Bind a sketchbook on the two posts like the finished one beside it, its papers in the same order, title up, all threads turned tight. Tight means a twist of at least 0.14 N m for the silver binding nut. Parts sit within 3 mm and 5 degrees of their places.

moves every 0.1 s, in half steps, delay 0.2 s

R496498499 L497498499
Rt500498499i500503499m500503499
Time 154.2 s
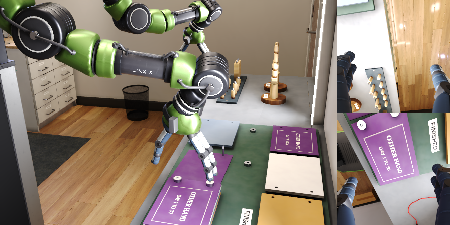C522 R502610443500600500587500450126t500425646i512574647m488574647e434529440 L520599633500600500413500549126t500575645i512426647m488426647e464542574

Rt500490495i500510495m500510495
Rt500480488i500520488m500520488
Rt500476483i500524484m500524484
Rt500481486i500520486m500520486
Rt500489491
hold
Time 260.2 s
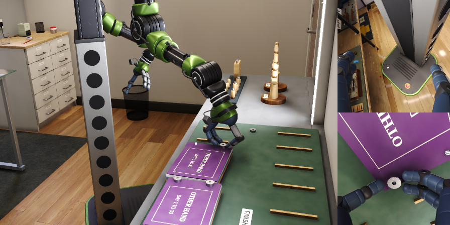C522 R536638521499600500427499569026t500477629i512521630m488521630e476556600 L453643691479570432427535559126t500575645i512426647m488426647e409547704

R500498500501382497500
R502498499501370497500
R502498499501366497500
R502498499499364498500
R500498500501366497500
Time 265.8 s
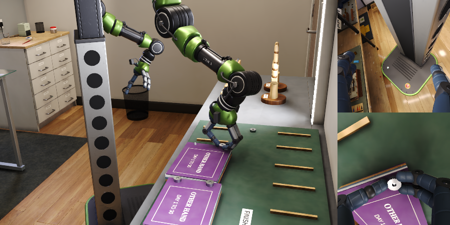C522 R535639521500600499574500433013t500483629i512512630m488514630e500546571 L453643691479570432427535559126t500575645i512426647m488426647e409547704

R501498504501636496500
R504498505501636497500
R504498505501636496500
R505498503501636496500
R505498503499636496500
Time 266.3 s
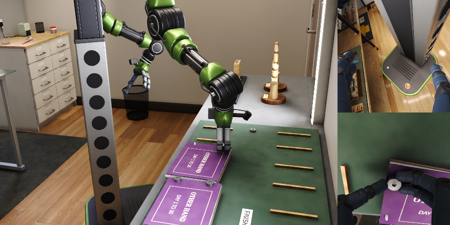C522 R535639521499600500483499401013t500483629i512512630m488514630e492548572 L453643691479570432427535559126t500575645i512426647m488426647e409547704

R505498503499636496500
R504498501499636498500
R504498501499638498500
R504498499497638499500
R504498499497634497500
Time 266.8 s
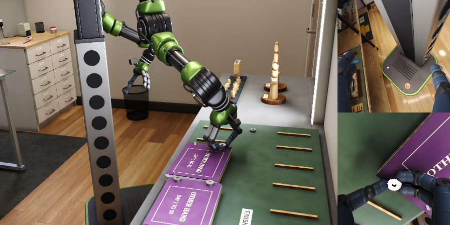C522 R535640521499600501408499462013t500483629i512512630m488514630e483554586 L453643691479570432427535559126t500575645i512426647m488426647e409547704

R504498499495622497500
R504498499495610497500i500497499m500494497
R504498499497588497500
R505496496497556497500
hold
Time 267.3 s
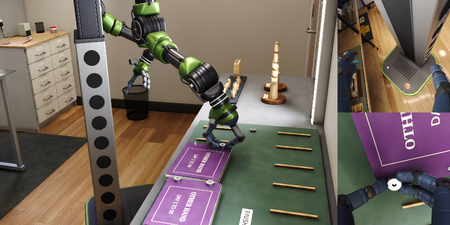C522 R535640521499600502415498553013t500483629i512512630m488513630e477556599 L453643691479570432427535559126t500575645i512426647m488426647e409547704

hold
R502498499t500501500i500498499m500496498
hold
R500496500m500498499
R500494500t500501500i500499500m500499500
